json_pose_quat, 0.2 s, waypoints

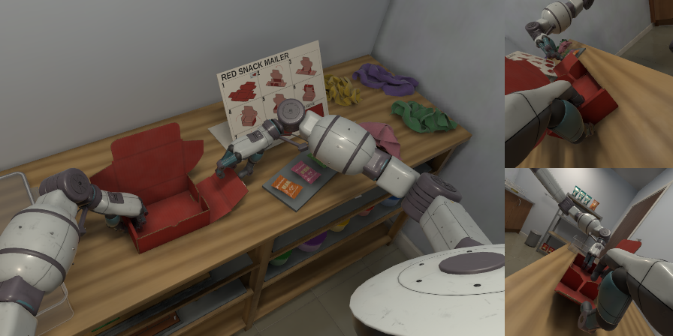R 776 -142 94, 1 45 -89, 3 89 45, 32, tips 23 22 138, 23 96 141, 9 54 93. L 795 175 23, 8 0 -100, 9 100 1, 3, tips 21 -51 151, 29 -75 153, 6 -75 153. Base. Camera 115 306 1034, 52 -41 -75, -53 -84 10
{"right": {"position": [0.776, -0.142, 0.094], "rotation": [0.002, 0.016, 0.973, 0.230], "gripper": 0.032, "thumb": [0.023, 0.022, 0.138], "index": [0.023, 0.096, 0.141], "middle": [0.009, 0.054, 0.093]}, "left": {"position": [0.795, 0.175, 0.023], "rotation": [0.039, 0.047, 0.998, 0.003], "gripper": 0.003, "thumb": [0.021, -0.051, 0.151], "index": [0.029, -0.075, 0.153], "middle": [0.006, -0.075, 0.153]}, "base": [0.000, 0.000, 0.000]}

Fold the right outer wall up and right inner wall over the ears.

{"right": {"position": [0.778, -0.111, 0.126], "rotation": [-0.002, 0.017, 0.961, 0.277], "gripper": 0.031, "thumb": [0.023, 0.025, 0.138], "index": [0.023, 0.095, 0.140]}, "left": {"position": [0.794, 0.175, 0.018], "rotation": [0.039, 0.050, 0.998, 0.006], "gripper": 0.000, "thumb": [0.021, -0.073, 0.141], "index": [0.029, -0.059, 0.147], "middle": [0.006, -0.070, 0.151]}}
